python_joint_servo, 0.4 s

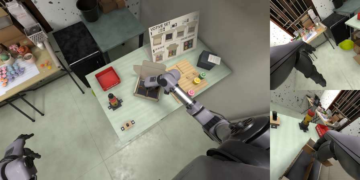R joints -8 21 101 49 -63 -45, 410 -301 108, 2 5 -100, 73 68 5, 0, tips 15 40 124, 21 53 126, 5 52 125, -12 43 55, -28 40 51. L joints 1 25 108 21 -70 8, 487 386 229, 0 0 -100, -100 0 0, 96, tips 15 12 123, 26 -105 124, 5 -106 125, -16 -106 122, -40 -102 103. Torso joints 643. Base. Camera 205 -34 930, 29 -22 -93, -60 -80 0
right.servo_j([-0.139, 0.369, 1.761, 0.851, -1.100, -0.786])
right.gripper.move(0.000)
right.move_thumb(0.015, 0.040, 0.124)
right.move_index(0.021, 0.053, 0.126)
right.move_middle(0.005, 0.052, 0.125)
right.move_ring(-0.012, 0.043, 0.055)
right.move_little(-0.028, 0.040, 0.051)
left.servo_j([0.009, 0.436, 1.892, 0.368, -1.230, 0.141])
left.gripper.move(0.096)
left.move_thumb(0.015, 0.012, 0.123)
left.move_index(0.026, -0.105, 0.124)
left.move_middle(0.005, -0.106, 0.125)
left.move_ring(-0.016, -0.106, 0.122)
left.move_little(-0.040, -0.102, 0.103)
torso.move(0.643)
base.move(0.000, 0.000, 0.000)

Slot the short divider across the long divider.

right.servo_j([-0.135, 0.367, 1.702, 0.859, -1.012, -0.827])
right.move_thumb(0.017, 0.054, 0.119)
right.move_index(0.020, 0.042, 0.121)
right.move_middle(0.005, 0.047, 0.123)
right.move_ring(-0.012, 0.043, 0.056)
left.servo_j([0.009, 0.437, 1.892, 0.369, -1.230, 0.142])
